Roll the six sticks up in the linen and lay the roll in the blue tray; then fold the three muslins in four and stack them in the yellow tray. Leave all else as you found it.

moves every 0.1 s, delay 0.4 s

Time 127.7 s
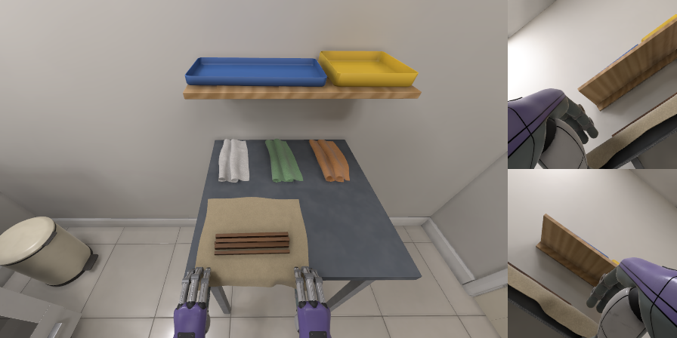C544 R529635290499538593500407538037t515523624i521573625m504576625r487573622e571598190 L473635289499538593500593462037t515477624i521426625m504424625r487425622e437598186 E500545

Rt500505499i500496499m500499500r500495500 L500499498t501488497i500507498m500504498r500506500
Rt500499500i500499500r500499500 Lt500499500i500501500m500501500r500501500
Rt500502500i500498500m500499500r500497500 Lt500495499i500503500m500503500r500503500
Rt501509498i500495499m500497499r500497500 Lt499505501i500497501m500500501r500497500
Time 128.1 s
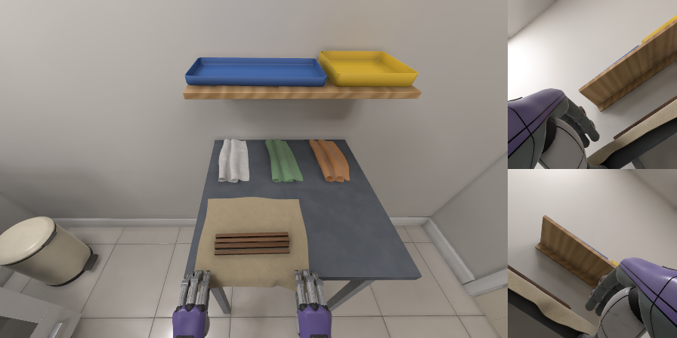C544 R529634288499538593500407538030t515525624i521569625m504571625r487570622e572598189 L473634288499538593500593462031t515476624i521431625m504430625r487431622e436597185 E500545

Rt500499500i500501500m500500501r500502500
Rt500496501m500500501
hold
Rm500499500
